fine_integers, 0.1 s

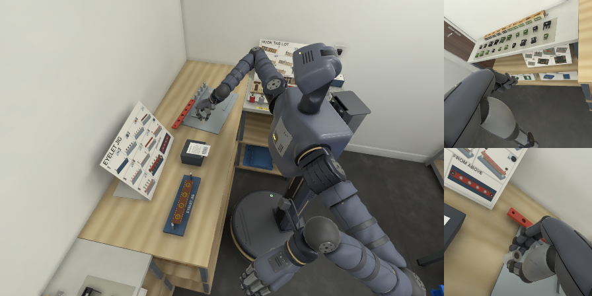R 393 -385 146, 0 0 -100, 88 -48 0, 12, tips 16 32 124, 24 58 125, 6 58 126, -10 43 56, -22 42 51. L 328 442 316, 0 0 -100, -97 -26 0, 96, tips 15 12 123, 21 -106 124, 4 -106 125, -13 -107 122, -28 -104 102. Base. Camera 475 560 990, -13 -64 -76, -98 17 2
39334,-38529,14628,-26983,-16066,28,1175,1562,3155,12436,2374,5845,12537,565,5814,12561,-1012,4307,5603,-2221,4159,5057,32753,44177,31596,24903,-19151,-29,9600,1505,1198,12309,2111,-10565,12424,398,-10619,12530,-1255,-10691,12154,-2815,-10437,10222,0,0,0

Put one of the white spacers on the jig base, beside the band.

42526,-33913,14618,-26626,-16650,29,0,1646,4308,12119,2254,5242,12330,549,5132,12271,-1061,4258,5555,-2191,4160,5038,32738,44195,31589,24898,-19150,-27,9600,1503,1197,12309,2112,-10565,12424,398,-10618,12530,-1257,-10691,12154,-2817,-10436,10223,0,-11,-1
